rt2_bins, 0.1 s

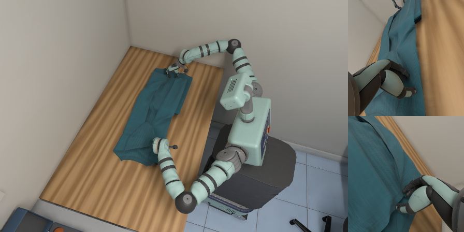R 652 -258 859, -10 -3 -99, 95 29 -10, 30, tips 13 18 105, 18 61 106, 3 61 105. L 516 252 822, -7 7 -99, -70 70 10, 30, tips 12 -18 104, 18 -61 105, 4 -60 105. Base. Camera 250 791 2061, 18 -52 -83, -91 -40 5

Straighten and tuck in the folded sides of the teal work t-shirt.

0 127 128 130 128 128 128 157 128 128 128 128 128 128 128 128 128 127 128 130 128 128 128 157 128 128 128 128 128 128 128 127 128 128 128 128
